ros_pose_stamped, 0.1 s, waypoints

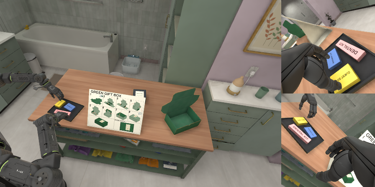R 417 -170 172, 11 7 -99, 84 52 12, 47, tips 13 9 105, 18 69 106, 4 69 105, -10 69 102, -23 71 92. L 534 129 88, 3 -13 -99, -28 95 -13, 61, tips 13 -2 105, 18 -76 105, 4 -76 106, -11 -77 102, -23 -78 91. Base. Camera 235 -915 1074, 59 41 -70, 63 -77 8
right_pose: {position: {x: 0.4169, y: -0.1698, z: 0.1720}, orientation: {x: 0.484, y: 0.873, z: 0.055, w: 0.030}}
right_gripper: {position: 0.0471}
right_thumb: {thumb_x: 0.0127, thumb_y: 0.0091, thumb_z: 0.1049}
right_index: {index_x: 0.0175, index_y: 0.0688, index_z: 0.1055}
right_middle: {middle_x: 0.0035, middle_y: 0.0690, middle_z: 0.1052}
right_ring: {ring_x: -0.0103, ring_y: 0.0691, ring_z: 0.1019}
right_little: {little_x: -0.0230, little_y: 0.0712, little_z: 0.0918}
left_pose: {position: {x: 0.5339, y: 0.1290, z: 0.0883}, orientation: {x: -0.144, y: 0.987, z: -0.065, w: 0.004}}
left_gripper: {position: 0.0615}
left_thumb: {thumb_x: 0.0127, thumb_y: -0.0023, thumb_z: 0.1049}
left_index: {index_x: 0.0179, index_y: -0.0763, index_z: 0.1053}
left_middle: {middle_x: 0.0035, middle_y: -0.0765, middle_z: 0.1055}
left_ring: {ring_x: -0.0108, ring_y: -0.0774, ring_z: 0.1019}
left_little: {little_x: -0.0232, little_y: -0.0783, little_z: 0.0905}
base: {forward: 0.0000, left: 0.0000, turn_left: 0.000}

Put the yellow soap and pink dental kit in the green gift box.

right_pose: {position: {x: 0.4164, y: -0.1692, z: 0.1722}, orientation: {x: 0.481, y: 0.875, z: 0.054, w: 0.030}}
right_gripper: {position: 0.0470}
right_thumb: {thumb_x: 0.0128, thumb_y: 0.0091, thumb_z: 0.1049}
right_index: {index_x: 0.0175, index_y: 0.0691, index_z: 0.1056}
right_middle: {middle_x: 0.0035, middle_y: 0.0697, middle_z: 0.1062}
right_ring: {ring_x: -0.0103, ring_y: 0.0693, ring_z: 0.1019}
right_little: {little_x: -0.0230, little_y: 0.0701, little_z: 0.0917}
left_pose: {position: {x: 0.5349, y: 0.1283, z: 0.0656}, orientation: {x: -0.148, y: 0.988, z: -0.048, w: 0.008}}
left_gripper: {position: 0.0608}
left_thumb: {thumb_x: 0.0129, thumb_y: -0.0021, thumb_z: 0.1050}
left_index: {index_x: 0.0179, index_y: -0.0765, index_z: 0.1052}
left_middle: {middle_x: 0.0036, middle_y: -0.0766, middle_z: 0.1055}
left_ring: {ring_x: -0.0108, ring_y: -0.0775, ring_z: 0.1018}
left_little: {little_x: -0.0233, little_y: -0.0785, little_z: 0.0905}
base: {forward: 0.0001, left: -0.0004, turn_left: 0.001}
